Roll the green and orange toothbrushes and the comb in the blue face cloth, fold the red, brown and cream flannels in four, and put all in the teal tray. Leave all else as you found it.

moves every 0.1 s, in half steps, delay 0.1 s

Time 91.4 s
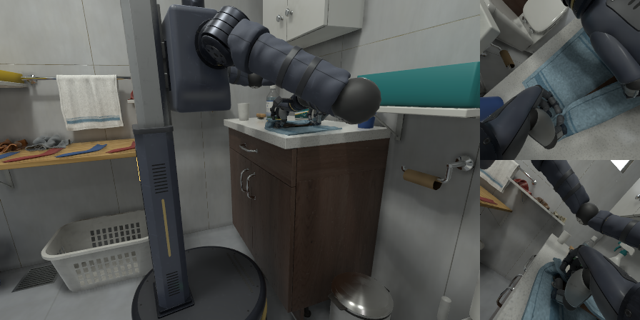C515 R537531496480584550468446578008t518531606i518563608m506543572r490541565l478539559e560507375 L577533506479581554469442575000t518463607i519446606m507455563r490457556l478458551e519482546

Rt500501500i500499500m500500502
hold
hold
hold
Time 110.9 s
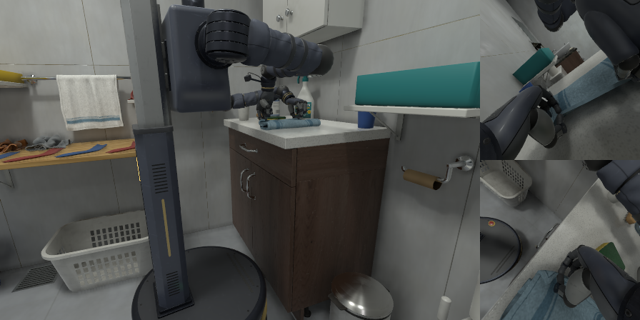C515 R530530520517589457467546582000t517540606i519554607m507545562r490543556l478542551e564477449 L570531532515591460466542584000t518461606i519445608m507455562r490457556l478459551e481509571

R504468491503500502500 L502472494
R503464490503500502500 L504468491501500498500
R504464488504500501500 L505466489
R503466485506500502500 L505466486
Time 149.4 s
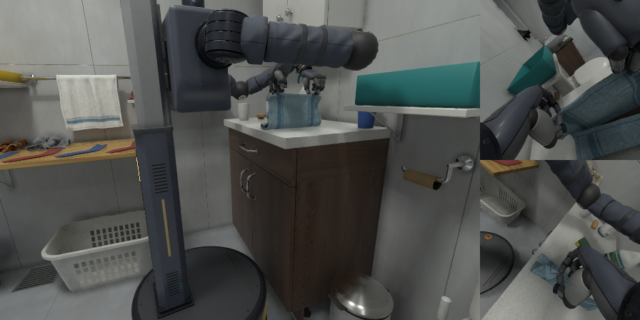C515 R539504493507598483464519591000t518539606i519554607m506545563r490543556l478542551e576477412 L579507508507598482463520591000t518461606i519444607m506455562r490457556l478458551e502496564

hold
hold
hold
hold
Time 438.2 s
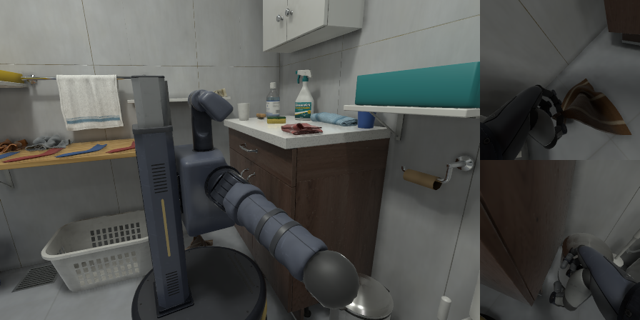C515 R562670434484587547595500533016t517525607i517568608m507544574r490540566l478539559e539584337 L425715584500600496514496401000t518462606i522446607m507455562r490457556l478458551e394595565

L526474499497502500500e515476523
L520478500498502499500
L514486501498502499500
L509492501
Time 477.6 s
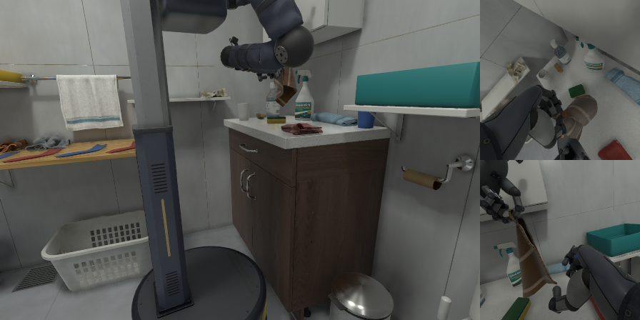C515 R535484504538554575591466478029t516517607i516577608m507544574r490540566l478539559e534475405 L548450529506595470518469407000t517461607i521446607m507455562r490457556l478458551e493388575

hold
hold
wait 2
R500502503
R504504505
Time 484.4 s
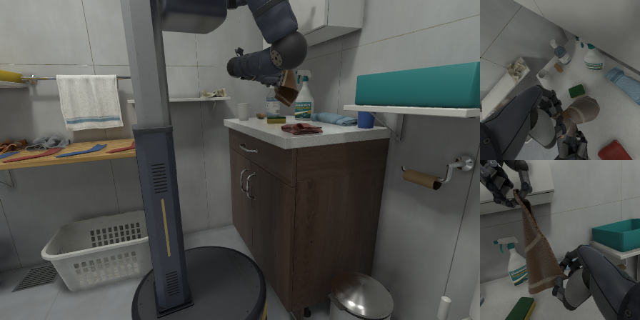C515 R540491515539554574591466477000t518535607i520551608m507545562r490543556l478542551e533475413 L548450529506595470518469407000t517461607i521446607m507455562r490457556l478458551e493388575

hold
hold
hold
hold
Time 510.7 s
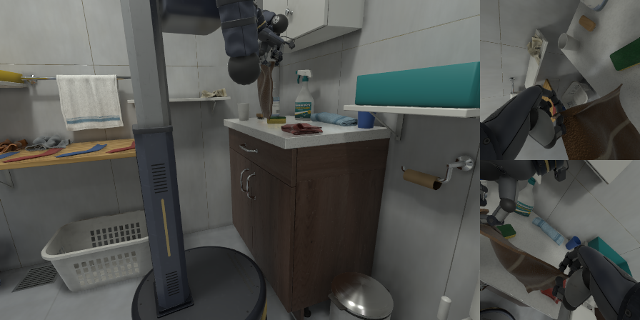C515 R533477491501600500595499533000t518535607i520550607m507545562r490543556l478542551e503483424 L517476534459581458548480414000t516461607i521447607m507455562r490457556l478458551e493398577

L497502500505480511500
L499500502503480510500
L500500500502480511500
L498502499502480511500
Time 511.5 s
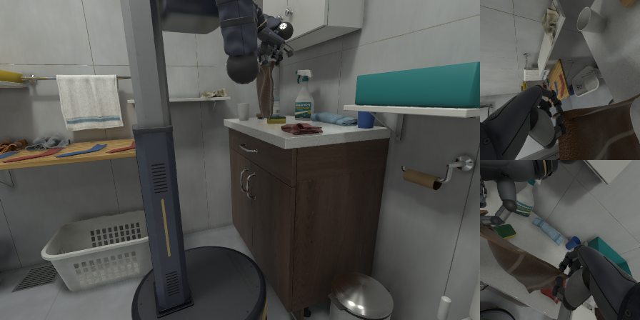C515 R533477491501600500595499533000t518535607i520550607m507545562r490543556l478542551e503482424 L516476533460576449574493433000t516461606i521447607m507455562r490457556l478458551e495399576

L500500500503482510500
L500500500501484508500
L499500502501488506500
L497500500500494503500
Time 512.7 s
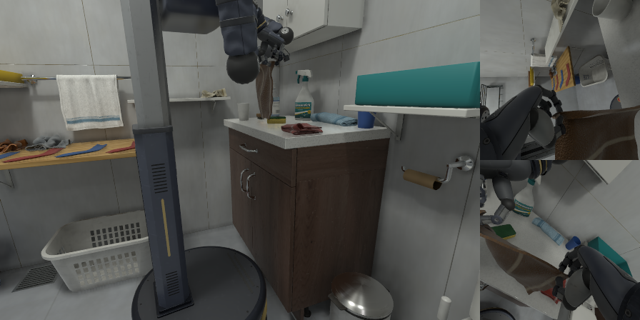C515 R533477491501600500595499533000t517535607i520550607m507545562r490543556l478542551e503483424 L516477533463574444583500445000t516461606i521447607m507455562r490457556l478458551e495400576

hold
hold
hold
hold
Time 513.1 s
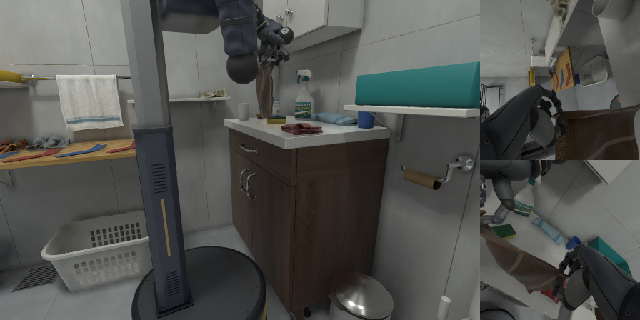C515 R533477491501600500595499533000t517535607i520550607m507545562r490543556l478542551e503483424 L516477533463574444583500445000t516461606i521447607m507455562r490457556l478458551e495400576

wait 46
R500502500 L498502499
R498506499e508500496 L497506498500498500500
R498512499e513500489 L494512498
R497516498e513500485 L491516499
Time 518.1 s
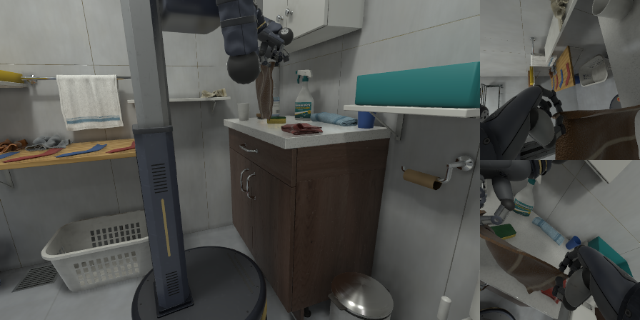C515 R532479491501600500594499533000t517535607i520550607m507545562r490543556l478542551e505483422 L515478533463574444584500445000t516461606i521447607m507455562r490457556l478458551e495401576

R496520499e511502481 L488520496
R496524499499500502500e510502480 L486522495
R496526499e503502482 L487522498
R497524498 L490522497
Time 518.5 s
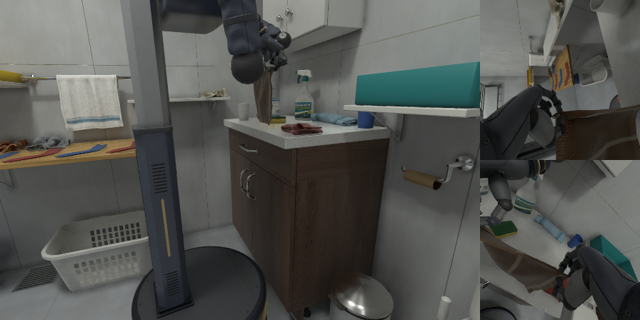C515 R531483491500600500595500533000t517535607i520550607m507545562r490543556l478542551e506483418 L513483532463574444584500445000t516461606i521447607m507455562r490457556l478458551e494403577

R501522498500500503500 L496522499
R506520502 L502520501
R513520502499500504500 L512518504
R518518506499500504500 L518516506
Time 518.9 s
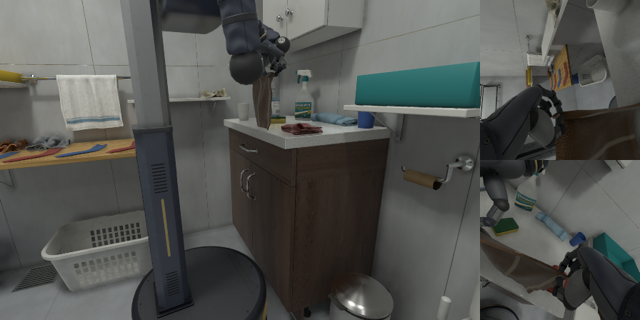C515 R533489491497600499594503533000t517535607i520550607m507545562r490543556l478542551e506484416 L514488533463574444584500445000t516461606i521447607m507455562r490457556l478458551e495406576

R520516507499500504500e516498502 L521514508503500500500
R520514507498500506500e524496500 L521516508
R521514505e519496501 L520516507503500500500
R521514505500500503500 L520514507506500499500
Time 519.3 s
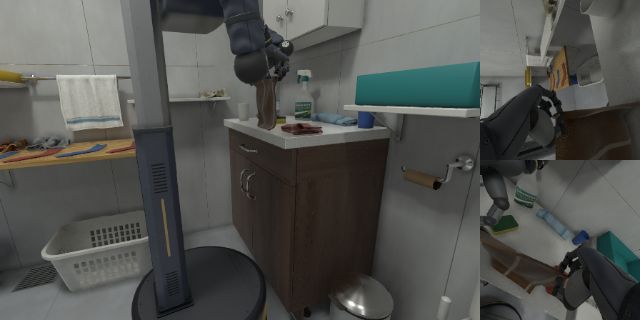C515 R538492493494600498594506532000t517535607i520550607m507545562r490543556l478542551e509483416 L518491535463575445584501445000t516461606i521447607m507455562r490457556l478458551e499408573

R518514506499500504500 L521514508508500499500
R518514506 L523514506508500499500
R520514507499500502500 L521514505508500499500
R521514505498500503500 L521514505508500499500
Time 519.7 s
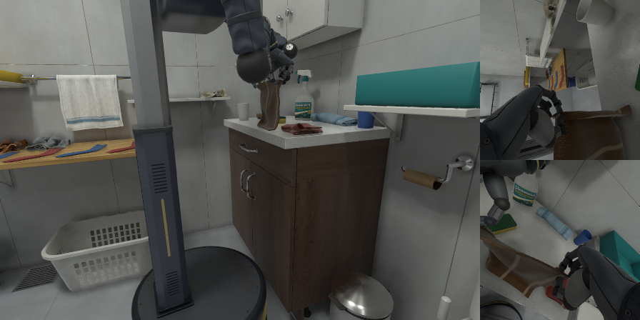C515 R541495494492600497594509532000t517535607i520550607m507545562r490543556l478542551e511483417 L523494536464578450584504445000t516461606i521447607m507455562r490457556l478458551e503410570

R518512506 L518514506e516502484
R514510505500500503500 L515512506506500499500
R510508503 L511506505
R506504502 L506504502503500500500
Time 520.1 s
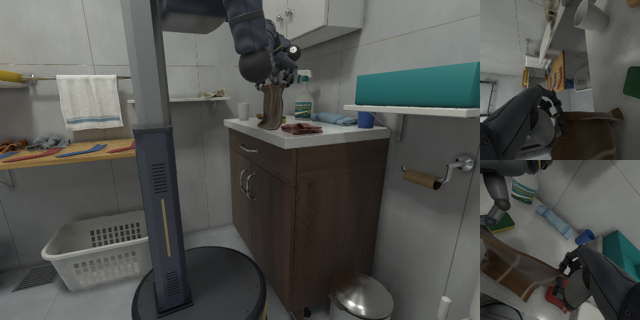C515 R545498495490599497594511532000t517535607i520550607m507545562r490543556l478542551e512482418 L526497538464580453584506446000t515461606i521447607m507455562r490457556l478458551e506411567

hold
hold
hold
hold
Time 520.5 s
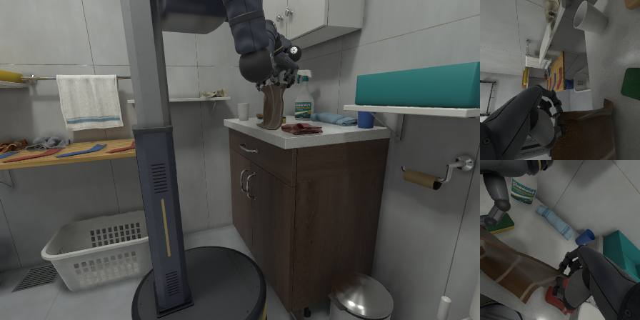C515 R545498495490599497594511532000t517535607i520550607m507545562r490543556l478542551e512482418 L526497538464581453584506446000t515461606i521447607m507455562r490457556l478458551e506411566

hold
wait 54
R503502500 L503500500501502498500
R506504499 L506502499502502497500
R511506498 L510506500504504495500
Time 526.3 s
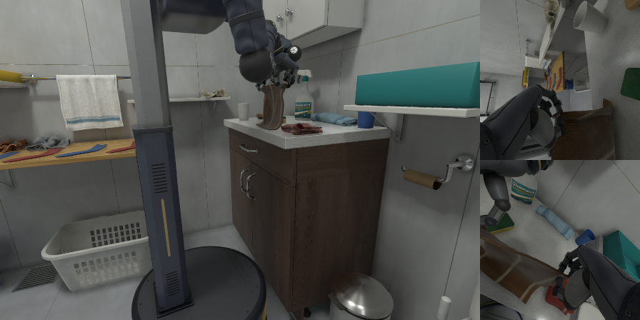C515 R545498495490599497594511532000t517535607i520550607m507545562r490543556l478542551e512482417 L527497538465582454583505445000t516461606i521447607m507455562r490457556l478458551e506411566

R514508498 L516510499505508494500
R518512498 L518512498507512490500
R520514500 L520512500508512489500
R520514500 L520512500508512489500
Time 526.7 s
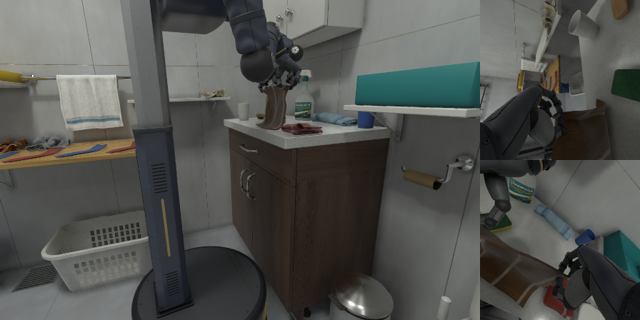C515 R549500495490599497594511532000t517535607i520550607m507545562r490543556l478542551e513482417 L530500538467585460580503440000t516461606i521447607m507455562r490457556l478458551e509411564

R521512498 L520512500508512489500
R521512498 L520514500508512489500
R520514500500500497500 L522514501507512487500
R519516501 L520516502507510487500
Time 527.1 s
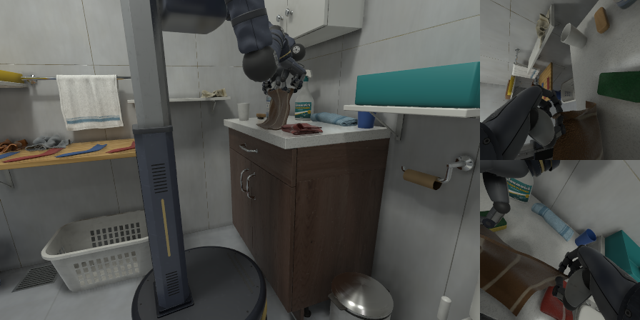C515 R553503495490599497594511532000t517535607i520550607m507545562r490543556l478542551e515482416 L535503538471590468574500433000t516461606i521447607m507455562r490457556l478458551e511411561

R518516503502500497500 L519516504505510489500
R516516502502500497500 L521516505504510488500
R516518502501500496500 L522516504502510487500
R516518502502500494500 L520516502502510487500
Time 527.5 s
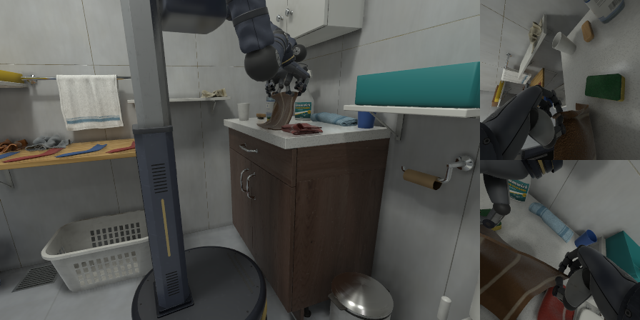C515 R557507496492600497594508532000t517535607i520550607m507545562r490543556l478542551e516482415 L540507539477593473568496427000t516461606i521447607m507455562r490457556l478458551e512412559

R516516502 L519516504504510488500
R514516501501500496500 L518516506504510488500e501512498
R513512502 L516514504503508490500e495518504
R509508501501500498500 L510508503502506494500
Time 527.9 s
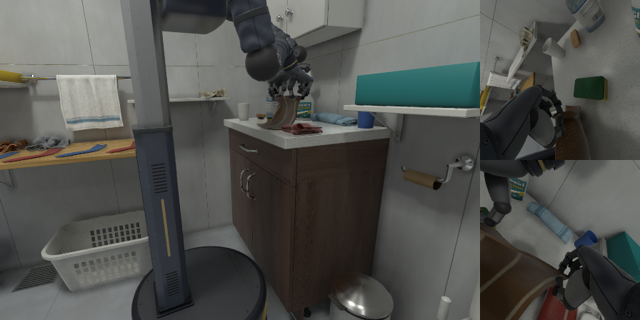C515 R561511496496600498594504533000t517535607i520550607m507545562r490543556l478542551e517482414 L545511540484596477561492422000t516461607i521447607m507455562r490457556l478458551e512414559

R504504501501502498500 L506504502502504497500
hold
R500500500
hold
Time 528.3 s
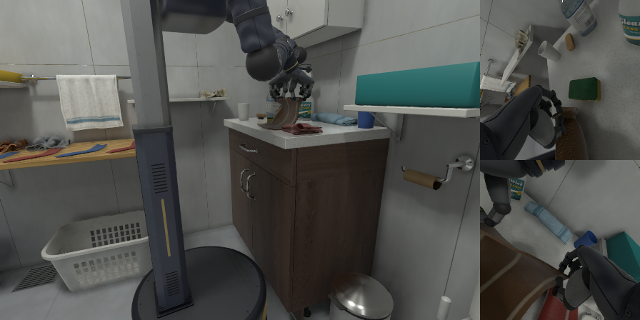C515 R562511496497600498595504532000t517535607i520550607m507545562r490543556l478542551e516482414 L546511540484596478560492420000t516461607i521447607m507455562r490457556l478458551e512414559

hold
hold
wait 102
R496502499501500498500 L497502500498500499500
R493504500 L494504501500500497500
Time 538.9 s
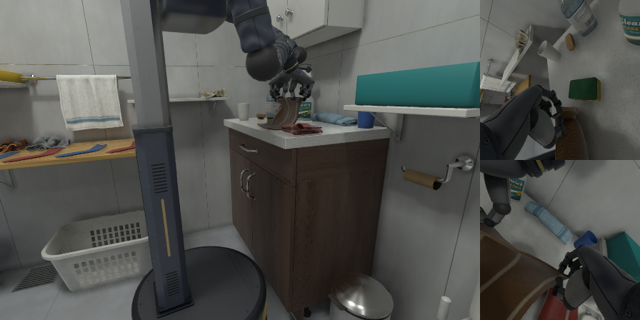C515 R562511496497600499595503532000t517535607i520550607m507545562r490543556l478542551e516482414 L546511541485596478560491420000t516461606i521447607m507455562r490457556l478458551e512414559

R487506498501502496500e494502491 L493506500501502496500
R480508498502504494500 L488510499499504494500
R475510497503504492500 L484512498497504493500
R472512497504506491500 L483514500497504493500e482510519
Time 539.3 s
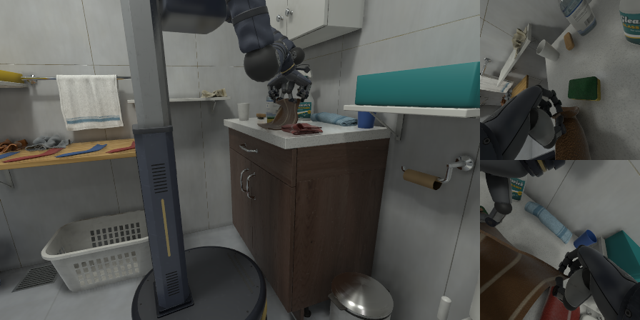C515 R558513496501600500595499530000t517535607i520550607m507545562r490543556l478542551e513483412 L544514540488597477558488419000t516461606i521447607m507455562r490457556l478458551e510414561

R470514498504506491500 L483514500499504492500e482514519
R470514498501504491500 L483516500499504492500e478510521
R471514496501504491500 L484516498497504490500e479512519
R472514497504506491500 L484516498497502490500e484504516
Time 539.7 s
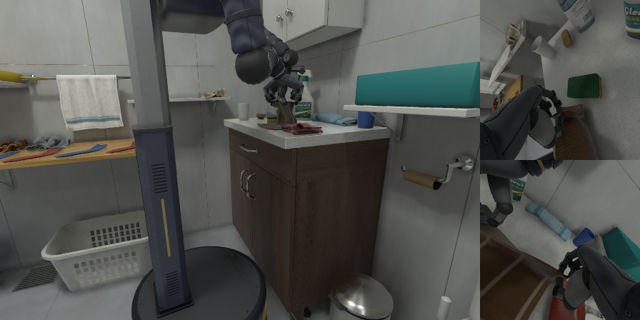C515 R552516496508600502596492526000t517535607i520550607m507545562r490543556l478542551e507484409 L541516540493597476555484418000t516461607i521447607m507455562r490457556l478458551e506417566

R472516497503506490500 L481516499497504490500e480508518
R472518497501506491500 L480516500497504490500e476514520
R472518497501506491500 L478518499497504490500e474516519
R472518497503504490500 L480516500498504489500e476516517
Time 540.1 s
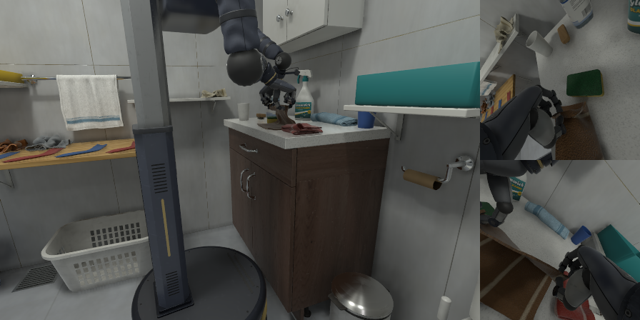C515 R547520495515599503596485521000t517535607i520550607m507545562r490543556l478542551e502485408 L537520540499597474551478417000t516461607i521447607m507455562r490457556l478458551e501419569

R474518499503504490500 L480518498498502489500e473518517
R475520497503506490500 L480518498497502490500e470520518
R478520496503506490500 L481520499497502490500e472520515
R478524496501504491500 L486522499495502489500e471522513
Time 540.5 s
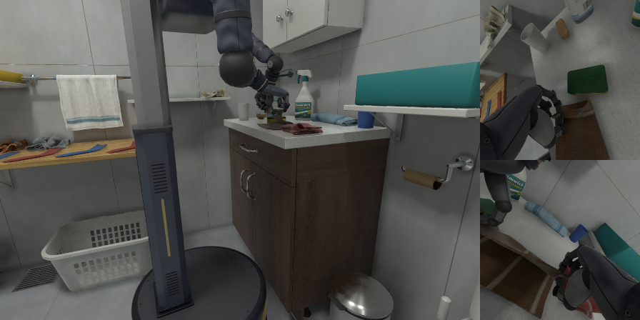C515 R541524494523597505596476517000t517535607i520550607m507545562r490543556l478542551e498485407 L533524540506596473547473416000t516461607i521447607m507455562r490457556l478458551e495424573

R481526499501504491500 L487524498497502490500e469526512
R481526499503506490500 L487526498497502490500e469532509
R484524496501506491500 L490524497497502490500e470528508
R487520498500504493500 L488518499497502493500e474524506
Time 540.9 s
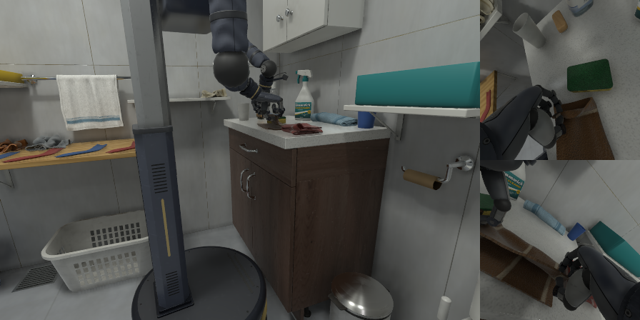C515 R537529494530595505594469513000t517535607i520550607m507545562r490543556l478542551e494485407 L530530539513595470544468416000t516461607i521447607m507455562r490457556l478458551e488430575

R491514499499502494500 L491512499499500494500e480518503
R496508499500502497500 L496508499e486514502
R498504499 Le492508501
L502502501
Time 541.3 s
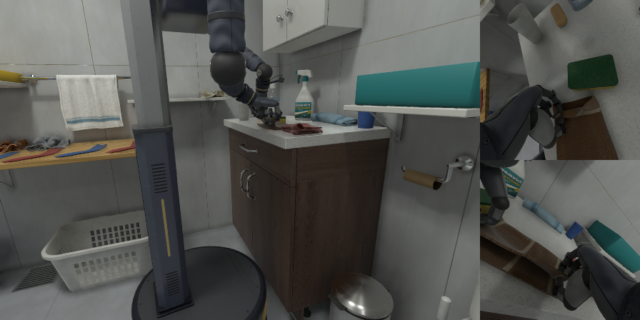C515 R536532494534594504593466511000t517535607i520550607m507545562r490543556l478542551e493485408 L529532539516594469543466416000t516461607i521447607m507455562r490457556l478458551e485433576

hold
hold
hold
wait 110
R500502500 L500502500
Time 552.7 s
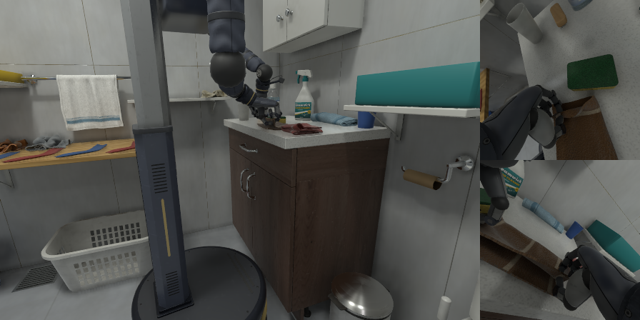C515 R536532494534594504593466512000t517535607i520550607m507545562r490543556l478542551e493485408 L529532539516594470543466416000t516461607i521447607m507455562r490457556l478458551e485433576

R500504500 L500504500
R500506500 L498506499
L498506499
R498502499t501506496i500498497m500499503r500500502l500499501 L499502502t502497497i499502498m500501503r500500502l500501501
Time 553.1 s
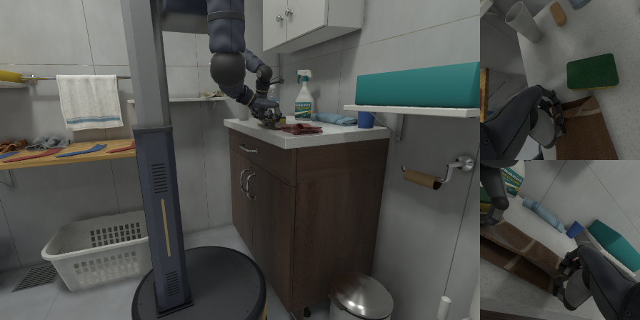C515 R536533494534594504593466512000t517535607i520550607m507545562r490543556l478542551e493485408 L529534539516594469543466416000t516461607i521447607m507455562r490457556l478458551e485434575

R496502499t500497499i498510500m500498507r500499503l501498505 L498500506t501510500i497490500m500502507r500501504l501502505
R493500500t500491500i497518501m500499507r500498508 L497500508t500516499i496481501m500501507r500501506l500501505
R493500500t500489501i497518501m500499508r500499505l501498506 L497500508t500519501i496479501m500501508r500501504l501502507
R496500499t500491502m500500506l500499504 L498500506t499512501i497487500m500500506
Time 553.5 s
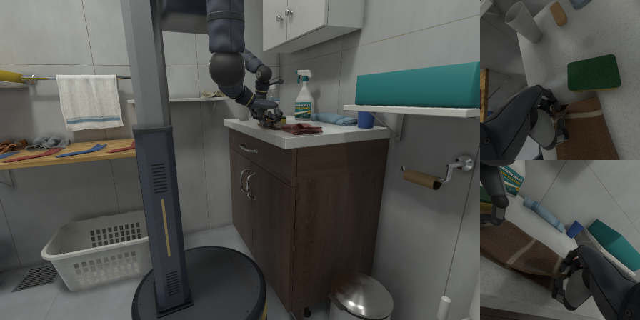C515 R535533494534594504593466512012t517528607i517566608m507543570r490541563l479539556e493485408 L528534540516594470543466416017t516476606i518430608m507457570r490459562l478460556e484433576

R496500499t500496500i499504500r500500502 L498500506t500505500i499496500r500500502
R494500498t500499499r500500502l500500502 L498498506r500500502l500500501
R494500498r500500502 L497498508r500500502
R494500498r500500502 L497500508r500500502
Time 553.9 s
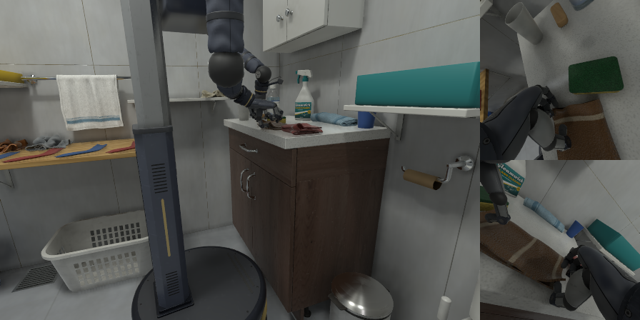C515 R533533493534594504593466511018t517524606i517570608m507543574r490541565l478539560e492485408 L527534542516594469543466416024t517481606i517426608m507457574r490459564l478461559e483433577

R496500499 L498500506
R496500499 L498500506r500501501
R493500500 L497500508r500501501
R493498500 L495500511
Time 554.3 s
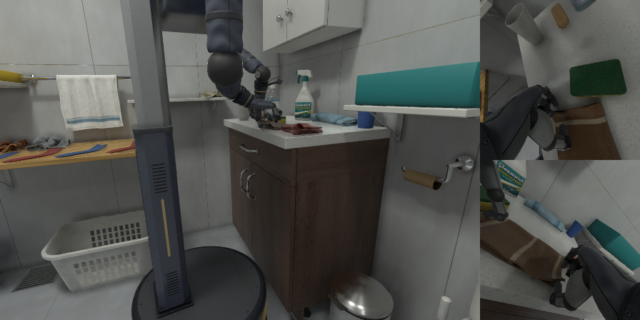C515 R532533493534594504593466512018t517524606i517570608m507543574r490541566l478539560e491485408 L527534543516594469543466416024t517481606i517426608m507457574r490460566l478461559e482433577

R491496499 L492498514
R484492498502500501500 L490496525502502501500
R481488496502498504500 L488492531
R486474495503494510500 L491484523506504502500
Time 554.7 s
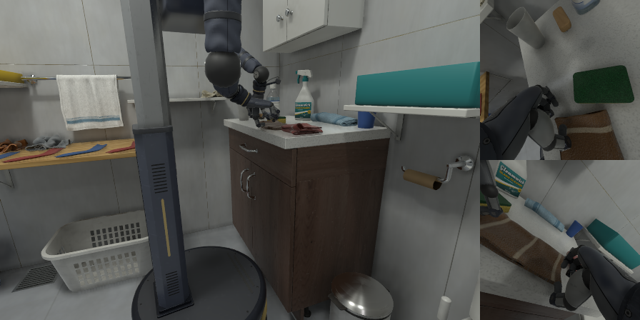C515 R529532493532594505594467512018t517524606i517570608m507543574r490541566l478539560e490485406 L525533548515594470542466416024t517481606i517426608m507457574r490460566l478461559e478431579

R492462494504492515500 L498476513509506504500e508482503
R500454493503492520500 L501472506513506507500e517480500
R504452491505492521500 L503472502513506507500
R509458487506492519500e516500474 L504478498511506505500
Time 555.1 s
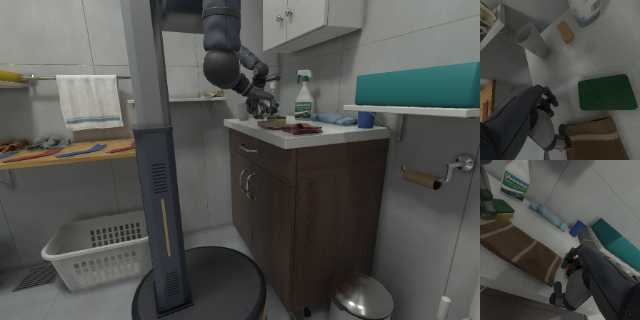C515 R528522491519598510596480517018t517524606i517570608m507543574r490541566l478539560e490485401 L524527551510597477539475412024t517481606i517426608m507457574r490460566l478461559e481427580

R512466479507494517500e521498468 L504482498509506504500
R519474470508494513500 L504488495506506502500
R525480462507494510500 L506496492504506501500
R529484457507496510500 L504498491503504502500
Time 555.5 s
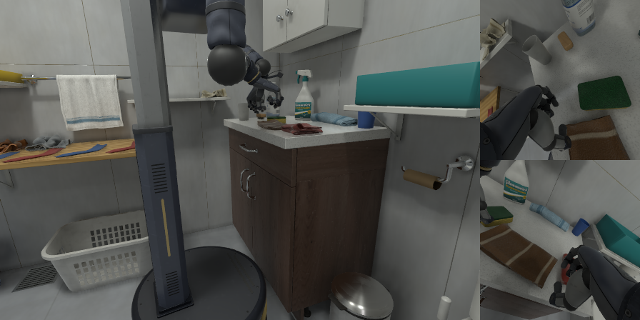C515 R532516485507598516597489521018t517524606i517570608m507543574r490541566l478539560e495484393 L525525550507598482536480409024t517481606i517426608m507457574r490460566l478461559e483427579

R530486455509496509500 L506498492503504502500e505512494
R529488457509496509500 L506498492503504500500e499516494
R528486458509496509500 L506500492503504500500e498514496
R528486458509496509500 L506500492502504501500
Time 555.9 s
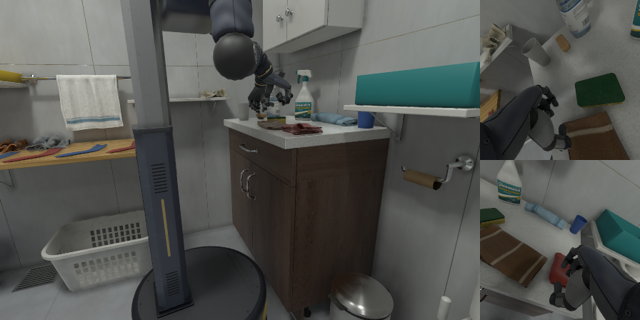C515 R538513476500597522597495523018t517524606i517570608m507543574r490541566l478539560e500481381 L526524548506598484533483407024t517481606i517426608m507457574r490460566l478461559e484429578

R529488457507496510500 L506498492503504502500
R530486458507494510500 L506498492504504501500
R530486458509494509500 L506498492504504501500
R529486457509496509500e532464442 L504498491502504501500
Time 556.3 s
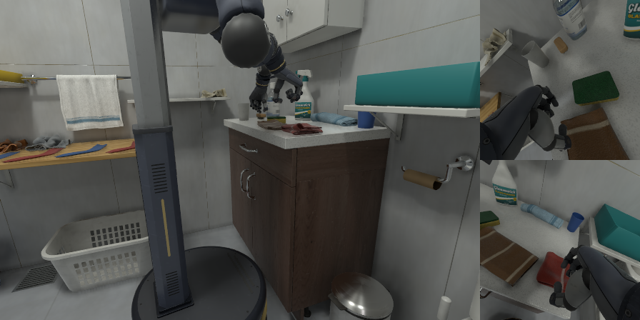C515 R544510467492596528596500527018t517524606i517570608m507543574r490541566l478539560e505476368 L528524547504599486530486406024t517481606i517426608m507457574r490460566l478461559e486430576

R526486457509496509500e533460440 L506498492502504501500
R529486457509496509500 L505498494503504500500
R529488457509496509500 L505498494504504501500
R528488458509496509500 L506498492504504501500
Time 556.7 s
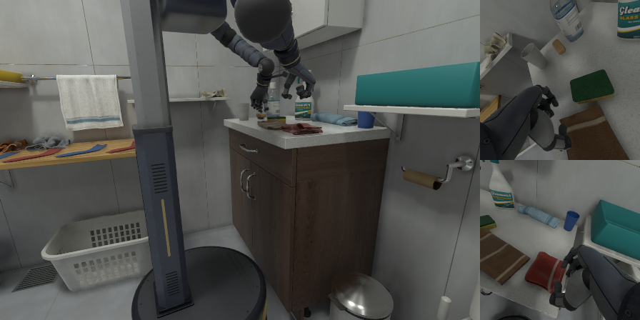C515 R550507458485593534595505530018t517524606i517570608m507543574r490541566l478539560e512466356 L529524545503599488527488405024t517481606i517426608m507457574r490460566l478461559e488430575

R524488463509496509500 L506498492502504501500
R520490472505498506500 L504498495
R513494482502498504500 L502500497502502501500
hold
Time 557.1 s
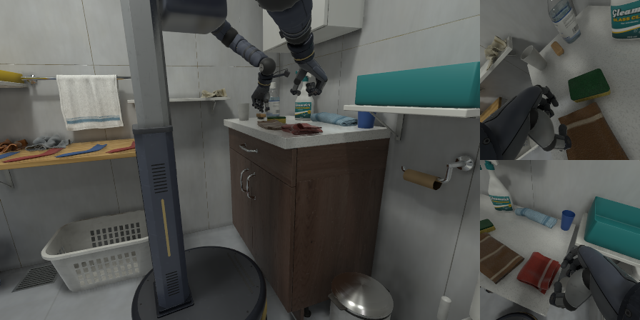C515 R554505451479590537594508533018t517524606i517570608m507543574r490541566l478539560e516458348 L530523544502599490525490404024t517481606i517426608m507457574r490460566l478461559e490431574

R501500498
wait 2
L500502500
R500500500502500501500 L501508498
L502518497501502498500
